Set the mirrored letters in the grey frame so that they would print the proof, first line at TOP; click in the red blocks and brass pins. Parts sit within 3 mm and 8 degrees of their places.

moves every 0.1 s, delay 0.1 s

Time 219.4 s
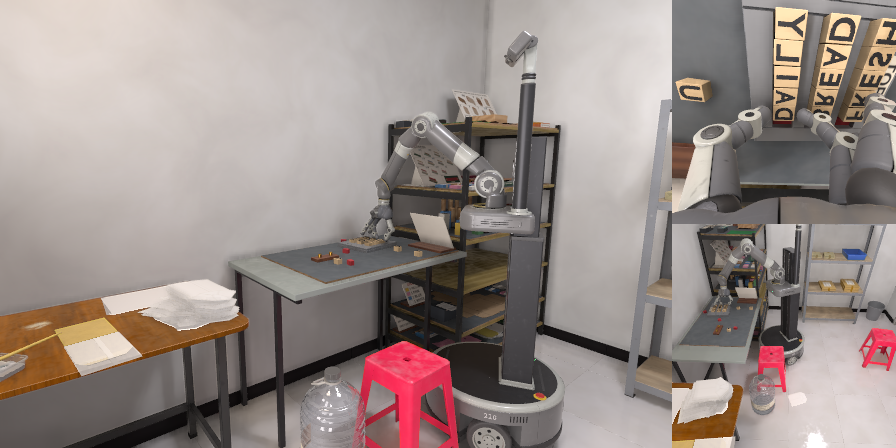C509 R559602779496600505431494572035t500470676i530611668m500528678r470611667e601462721

R466483475500494500500i500511491r500509493
R457490468500493500500r500505496
R453496464500493500500i500505496
R453498464500492500500i500503498r500504496
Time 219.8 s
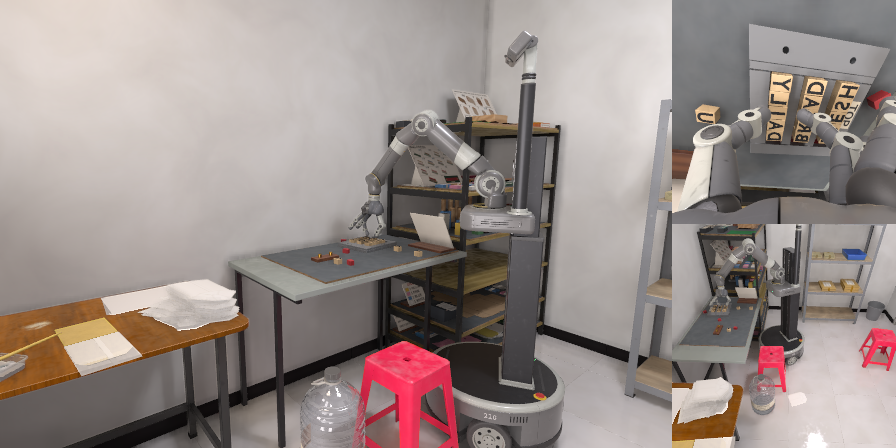C509 R543596767495600504425493566035t500470676i530622659m500528678r470621660e599460713

R454500464500492500500
R454502465500492500500r500502498
R457504468500493500500
R462505472500494501500i500501499
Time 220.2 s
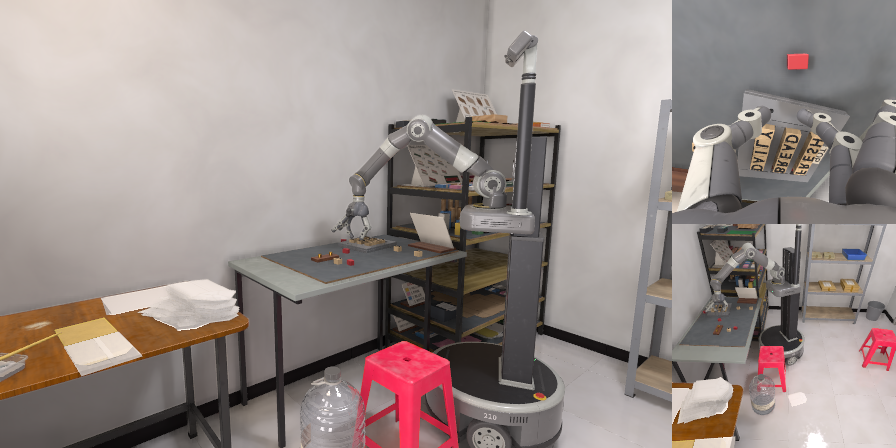C509 R520596750496600504417494556035t500470676i530623658m500528678r470624657e590469704

R473508479500495501500
R483510487500497501500i500502498
R492508494
R498504499
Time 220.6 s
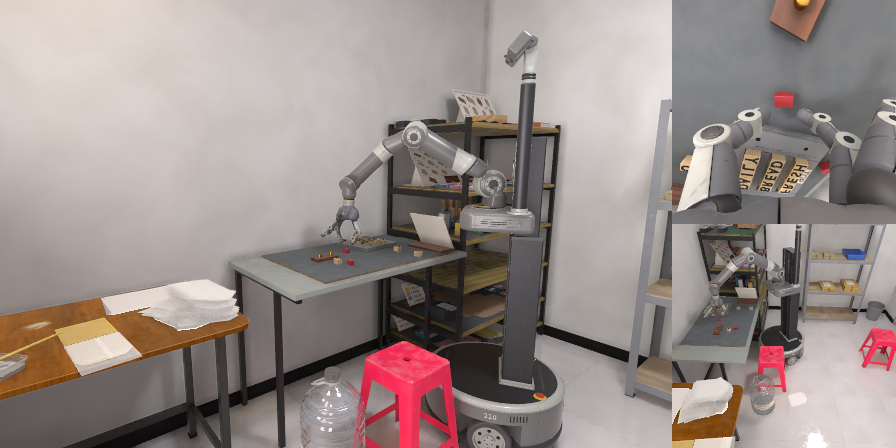C509 R511600743495600504415494551035t500470676i530623659m500528678r470625657e586474702

R500502500
hold
hold
hold
R501506500t500497500m500503499
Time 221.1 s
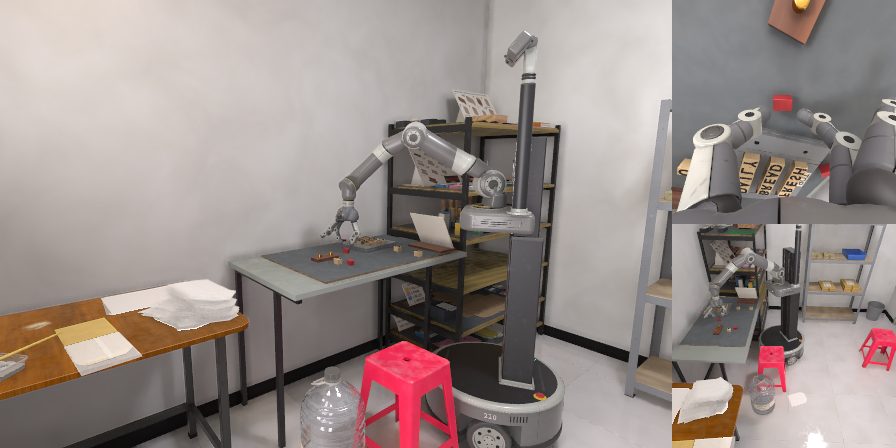C509 R511601743494600504415493552035t500470676i530623659m500528678r470625657e586474702

R500513500
R500517500m500502500
R500515501
R500512501500499500500
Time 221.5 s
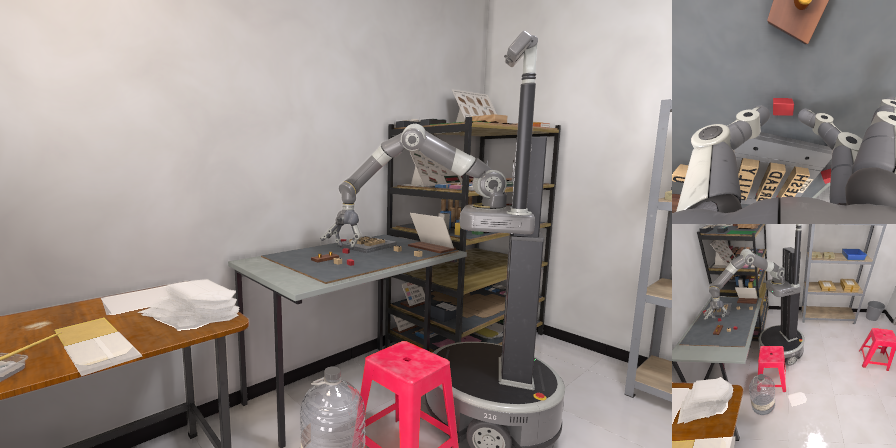C509 R511605743495600503415493552040t500468676i530623659m500531678r470625657e584477703

R500508500
R500504499500500500500
hold
R500499500
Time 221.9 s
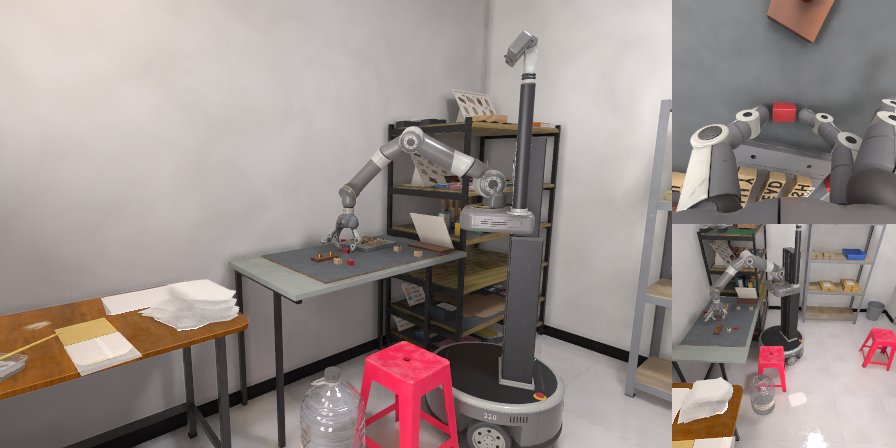C509 R511609743495600503414494551040t500467676i530623659m500531678r470625657e583479703

hold
Rt500504500i500502498m500495500
hold
Rt500504500m500495500
Rt500504500m500495500
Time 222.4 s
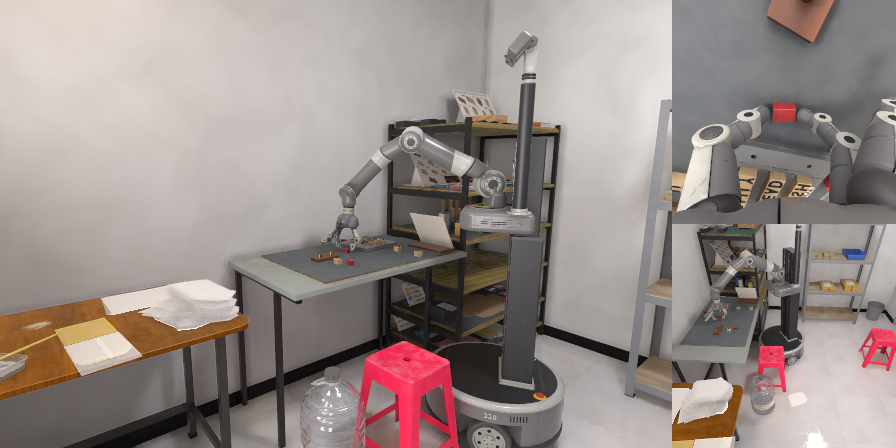C509 R511609743495600503414494551035t500469676i530622659m500527678r470625657e583479703

Rt500504500
Rt500501500m500498499
Rt500502499i500500499m500495498r500496504
Ri500498502r500493506
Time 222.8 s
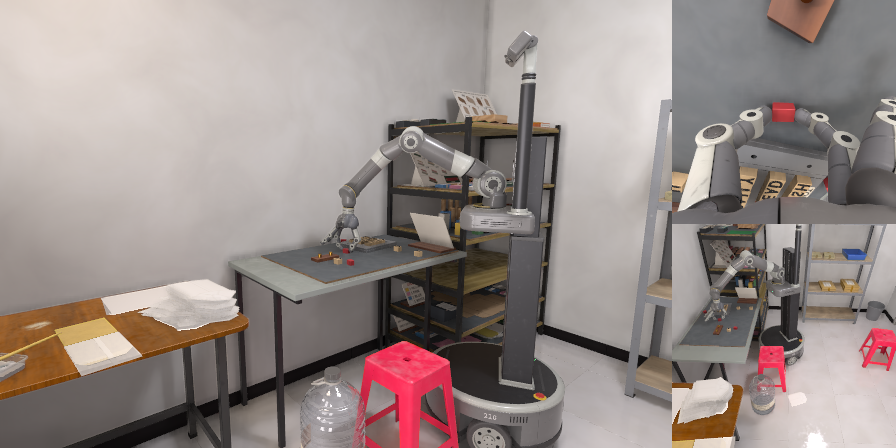C509 R511609743495600503414494551029t500472676i530622660m500525678r470625657e583479703

Rt500503499i500497503m500494499r500493506
R500496500i500498501m500495499r500495504
R501491501i500498501r500495504
R504479508500501500500i500498502r500495504e507489498
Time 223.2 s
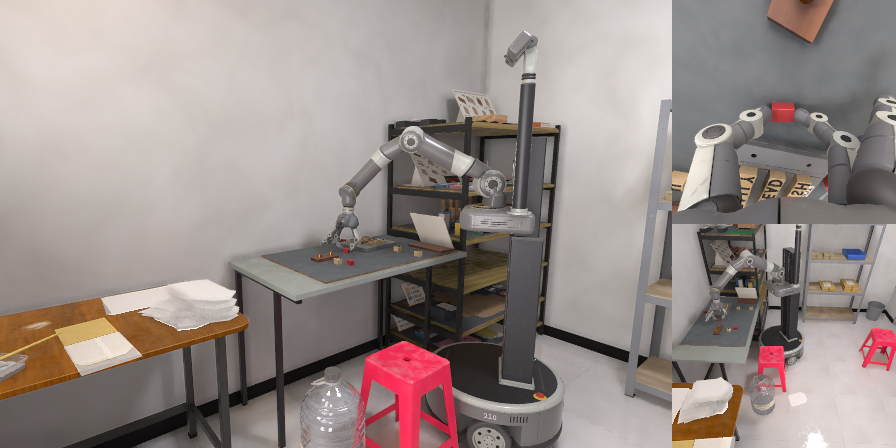C509 R511607743495600503414494551028t500472675i530616664m500523678r470617664e584478703

R509469517500502500500i500494504
R518471531500504500500
R525480544500506500500i500497502
R528487551499507500500i500497502r500501499
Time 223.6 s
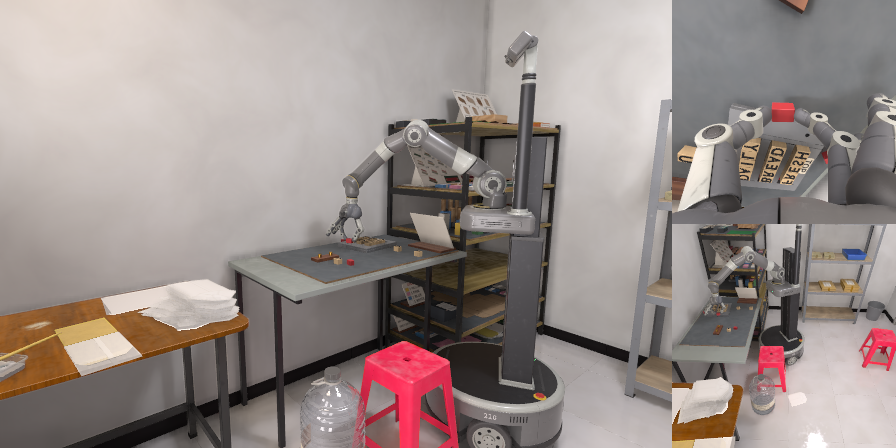C509 R519596756494600504417493556028t500472675i530611668m500524678r470613667e589470707

R529492551499507499500
R529495552500506499500i500498501r500500499
R528498552501506500500r500498501
R529500552500507500500r500496502
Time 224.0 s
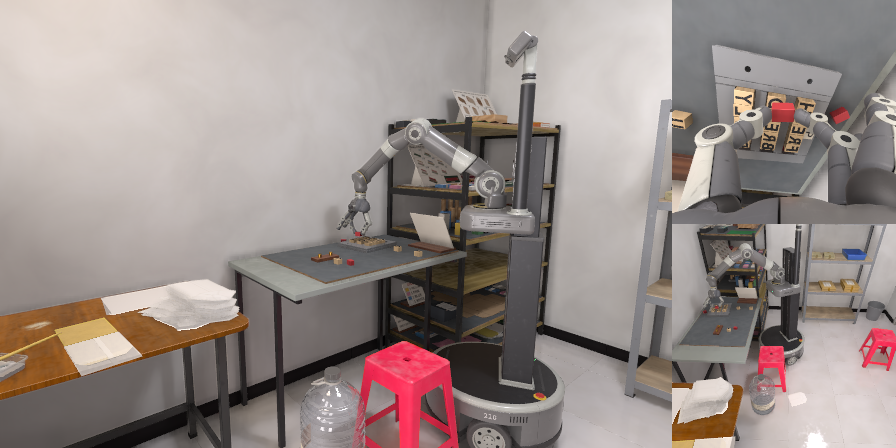C509 R530593776495600504423494563028t500472675i530609669m500523678r470613666e593469716

R529501551500507500500
R526504547501506500500
R523506541501505500500
R517509529500504500500
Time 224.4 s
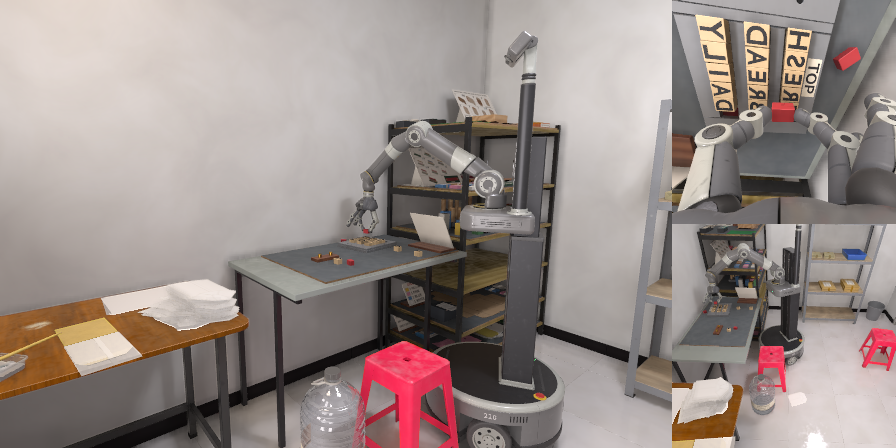C509 R543595800496600505430494571028t500472675i530609669m500523678r470609668e597472731

R510511519500503500500e498510510
R504509509
R501505502
R500501500
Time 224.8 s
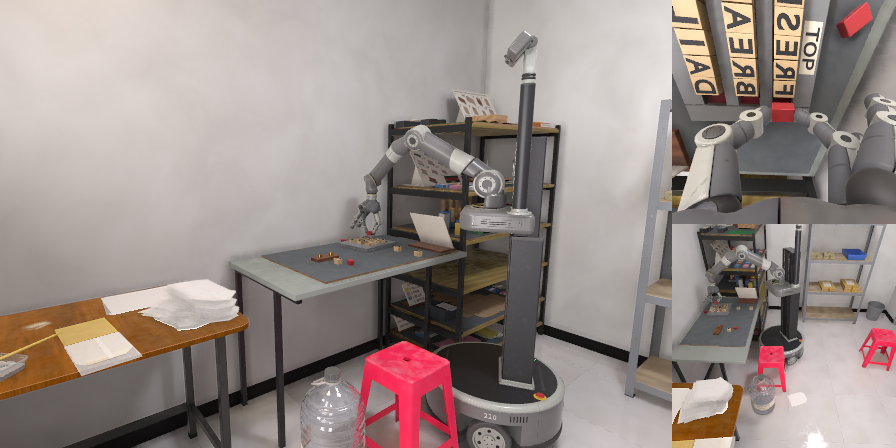C509 R546599805496600504432494573028t500472675i530609669m500523678r470609668e596476734

hold
hold
hold
R499503500
R498506499
